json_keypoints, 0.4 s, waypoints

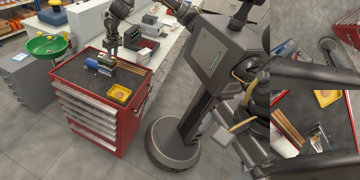R 582 -219 1048, 0 0 -100, 82 57 0, 34. L 420 478 1256, 0 0 -100, 0 -100 0, 110. Camera 664 564 1576, -22 -66 -72, -97 21 10
{"right": {"points": [581.6, -219.1, 1167.6, 560.0, -234.5, 1047.6, 603.9, -204.0, 1047.7]}, "left": {"points": [420.1, 478.2, 1375.6, 420.1, 413.1, 1255.7, 420.0, 543.1, 1255.6]}}

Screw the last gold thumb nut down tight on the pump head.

{"right": {"points": [581.9, -219.5, 1167.6, 573.7, -225.1, 1047.6, 590.5, -214.2, 1047.6]}, "left": {"points": [420.3, 478.0, 1375.8, 420.3, 412.9, 1255.8, 420.2, 542.9, 1255.7]}}
